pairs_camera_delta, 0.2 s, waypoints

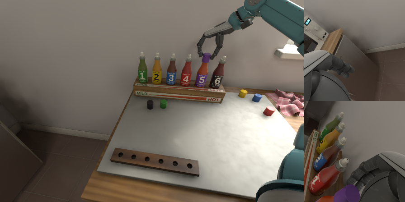R 241 -201 586, -4 76 65, -77 -44 46, 33, tips 15 23 125, 24 70 126, 6 72 125. L -486 153 7, 0 78 63, 58 51 -63, 96, tips 15 12 123, 21 -106 124, 4 -106 125. Base. Head -36 39. Camera 447, 0 -78 -63

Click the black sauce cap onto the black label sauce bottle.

R: position x=+0 y=+0 z=+0 grip=+8 thumb thumb_x=+0 thumb_y=-4 thumb_z=+0 index index_x=+0 index_y=+4 index_z=+0 middle middle_x=+1 middle_y=+3 middle_z=+0 | L: position x=+0 y=+0 z=+0 | base forward=+0 left=+0 turn_left=+0.0
